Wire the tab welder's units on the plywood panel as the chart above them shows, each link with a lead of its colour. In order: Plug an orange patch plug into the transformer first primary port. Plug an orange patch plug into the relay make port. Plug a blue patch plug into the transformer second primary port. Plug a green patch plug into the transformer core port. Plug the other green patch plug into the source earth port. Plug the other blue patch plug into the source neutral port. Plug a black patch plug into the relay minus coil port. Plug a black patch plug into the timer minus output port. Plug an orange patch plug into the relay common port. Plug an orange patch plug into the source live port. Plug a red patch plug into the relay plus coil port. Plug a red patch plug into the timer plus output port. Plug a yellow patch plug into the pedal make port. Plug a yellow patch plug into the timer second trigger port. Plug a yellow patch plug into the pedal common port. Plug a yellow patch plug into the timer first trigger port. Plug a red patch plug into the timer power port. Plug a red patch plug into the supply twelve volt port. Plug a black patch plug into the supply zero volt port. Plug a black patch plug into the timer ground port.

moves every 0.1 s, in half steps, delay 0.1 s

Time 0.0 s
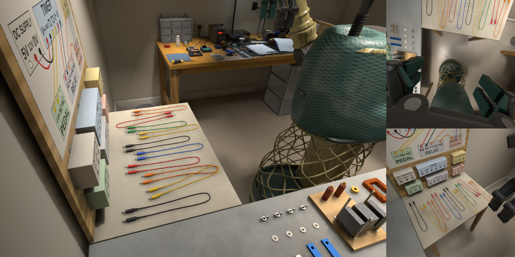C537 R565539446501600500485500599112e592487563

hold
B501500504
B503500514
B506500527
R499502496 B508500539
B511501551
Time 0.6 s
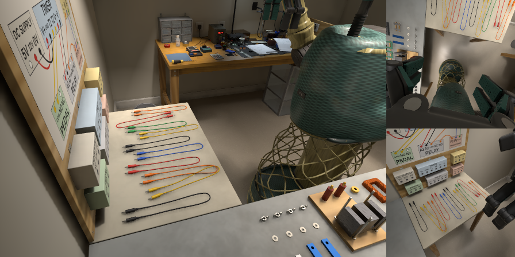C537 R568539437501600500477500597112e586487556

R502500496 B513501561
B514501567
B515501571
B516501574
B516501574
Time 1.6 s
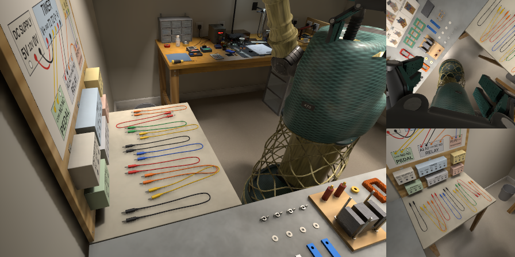C537 R601539384500600501434500575112e561487498

B505500523
R498498504
hold
hold
hold
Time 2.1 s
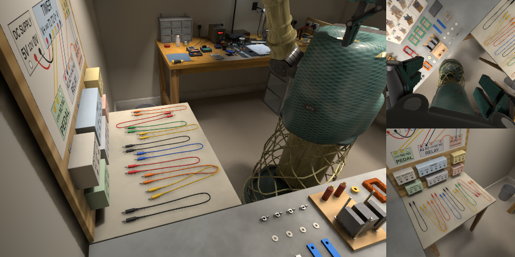C537 R605539381500600500431500572112e560487493

hold
hold
hold
hold
hold
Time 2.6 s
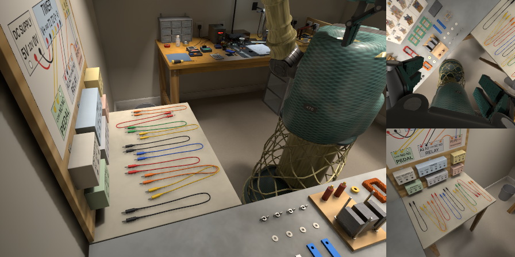C537 R604539381500600500431500573112e560487493

R479508512500504500500
R455518526500508500500
R429526541500514500500e459508550
R413534549500518500500e448514562
R404540555500518500500e446516570
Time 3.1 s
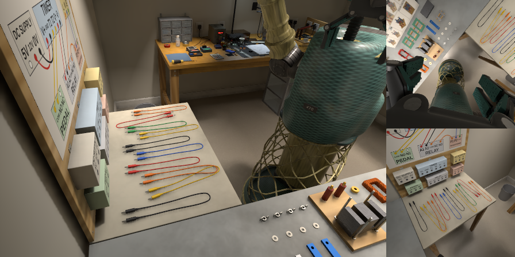C537 R590544389500600500439500579112e552489503

R401542557500518500500e448518574
R399542558500520500500e452522571
R399542558501520502500e455524569
R398542557501520502500e457526568
R400540556501520502500e461526567
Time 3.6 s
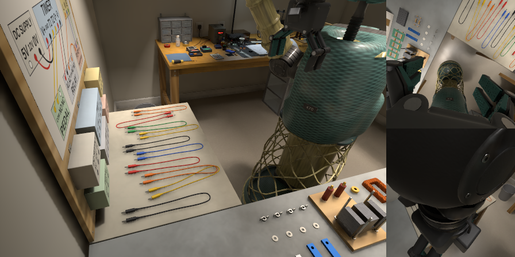C537 R563556405501600500454500589112e539495523

R401540557501520502500e463528566
R401540557501520502500e464532565
R399542558501520502500e466534564
R398542557501520502500e469534562
R400540556501518502500e473534560
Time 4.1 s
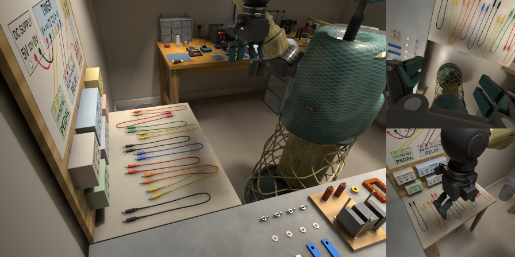C537 R535568421501600500472500596112e528505541

R401540557501518502500e473538557
R401540557501520502500e475538556
R398542557501520502500e475538553
R398542557501520502500e478540549
R398542557501520502500e479540548
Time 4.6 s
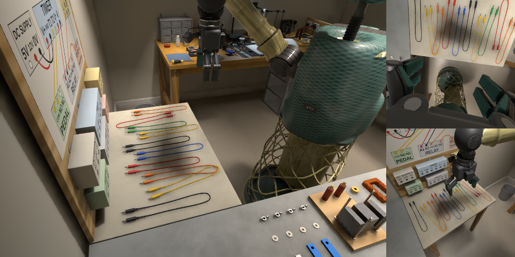C537 R508580437501600500490500600112e521516557

R400540556501520502500e481540544
R400540556501520502500e484538540
R404540555501518502500e486536536
R411534551501518504500e487532531
R430526540501514504500e490526521
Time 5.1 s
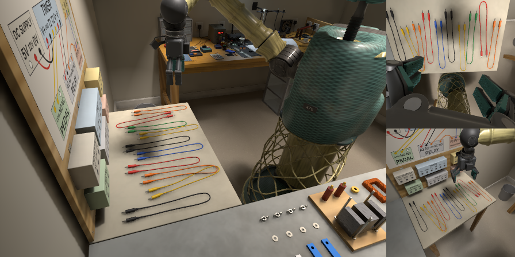C537 R481591453501600500508500600112e516527568

R452518525501510502500e493516512
R476508511
hold
hold
hold
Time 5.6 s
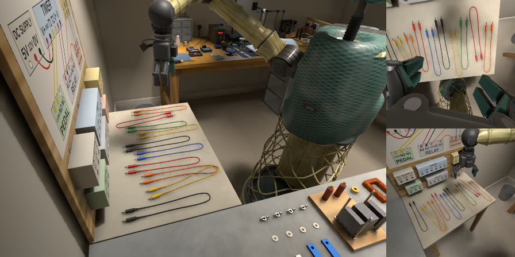C537 R475594456501600500512500599112e515529569

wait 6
R502498499
hold
hold
hold
R491512516500496500466
R481530537500492500500
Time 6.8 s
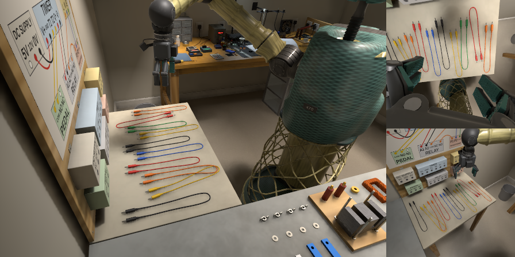C537 R474594456500600500512500599112e515530570

R472548558500488500500e490548550
R463560571500486500500e490562560
R459568579500484500500e493568565
R458570581500482500500e496572565
R457570582501482502500e499572563
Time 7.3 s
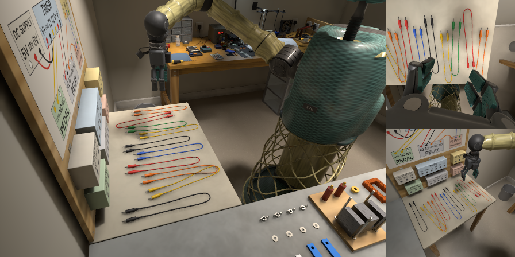C537 R465609474501600499499501600078e514547586

R457572582501482502500e502574559
R458572581503482501500e504574555
R458572581503482501500e505580554
R460576580501482502500e506590552
R462578576501482502500e506602549
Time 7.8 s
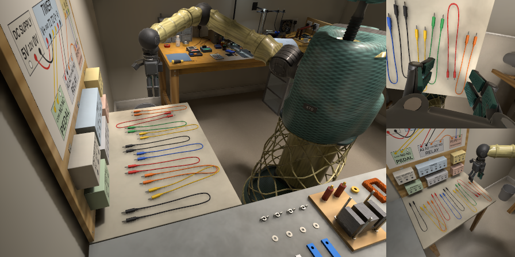C537 R453629497500600500481500598078e515569602

R466582564501486502500
R475582548503490501500
R488568525503494501500
R499548506
R505522497
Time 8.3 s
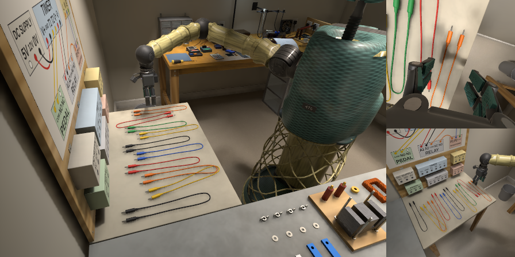C537 R446651511501600500471500596078e516583607

hold
hold
hold
hold
hold
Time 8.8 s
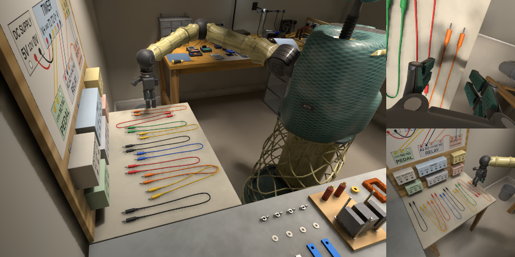C537 R446652511500600500471500596078e516582607

hold
hold
hold
hold
R496506505
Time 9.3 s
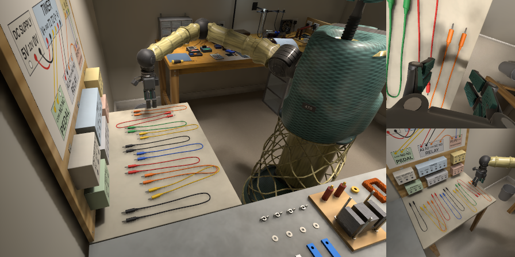C537 R447651510500600501471499596078e516583607

R494508506
R494508506
hold
hold
R503496498
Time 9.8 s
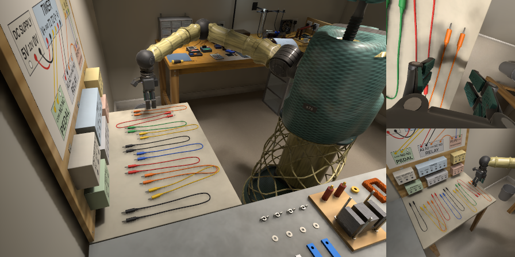C537 R446653511500600500472500596078e516583608

R503496498500498500460
R488498493500498500460
R468502488500500500460
R457514486501500502469
R458526488
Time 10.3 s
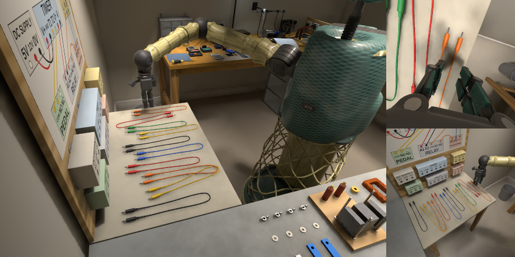C537 R441654510501600500471500596029e513577602

R474532494
R491532497
R500524500e499514503
R501518502e501514504
R498514501e499510503
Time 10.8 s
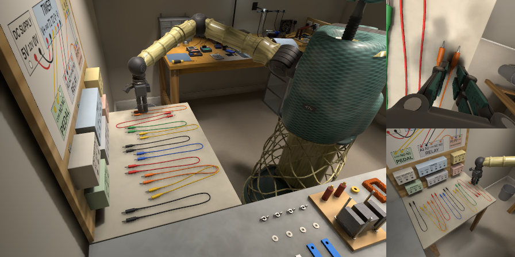C537 R436661508500600501471499596022e511576598

R498512501
R499510503
hold
hold
R499508503500500500490
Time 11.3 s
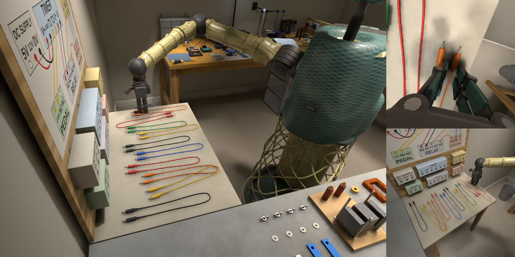C537 R436663508500600500471500596022e510576598

R499508503500500500490
R499508503501500502479
hold
hold
hold
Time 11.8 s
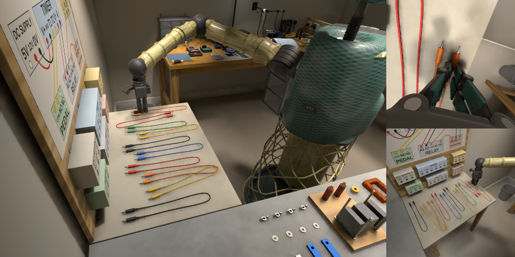C537 R436663509500600500471500596010e510576598

hold
hold
R503484501
R506458498
R507426486
R506412467
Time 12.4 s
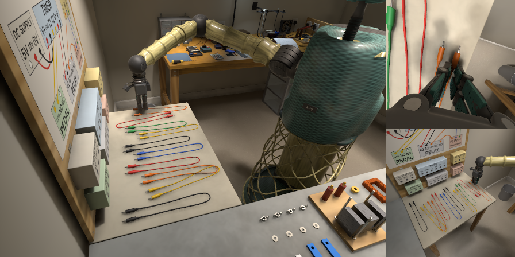C537 R436655508500600500471500596010e512575600

R503418433501500502500e484448455
R500436403
R497454389
R494466388498500501500
R489494401
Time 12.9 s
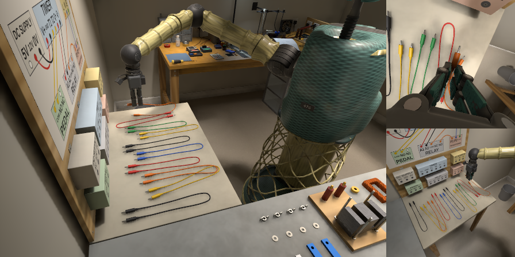C537 R434639485499600500471499596010e505556579

R478522425e474498433
R468532459e477518455
R461528488
R468518507497500502500
hold
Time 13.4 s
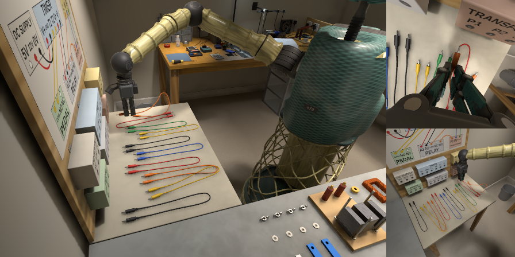C537 R427644473499600500471500596010e500557565

R499502503
hold
hold
hold
hold
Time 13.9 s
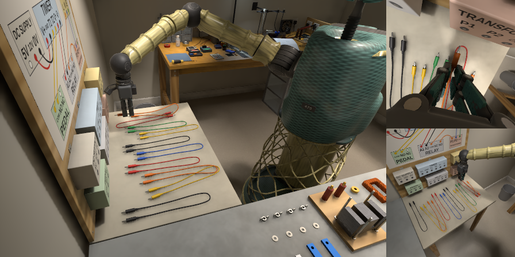C537 R427645474498600500471500596010e500556565

hold
hold
hold
hold
hold
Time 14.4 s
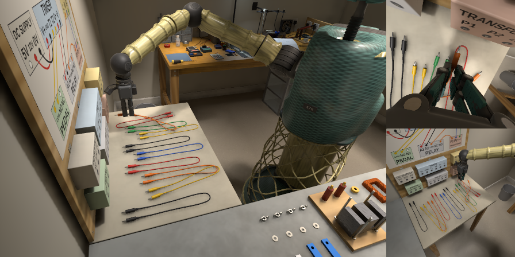C537 R427645474498600499471500596010e500557566

R506494494
R507490493
hold
hold
hold
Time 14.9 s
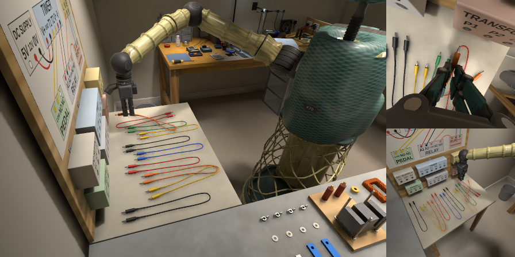C537 R428644473498600500471500596010e500556566

hold
hold
hold
R489496495
R474500494
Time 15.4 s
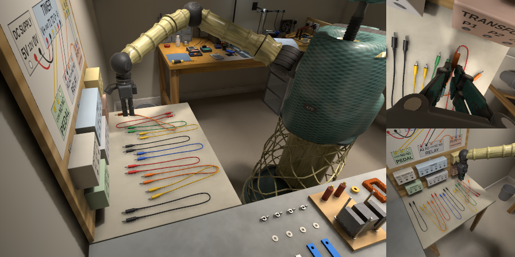C537 R427644473498600499471500596010e500556565

R471502493
R477500491
R484496494
R489498495
R491498497
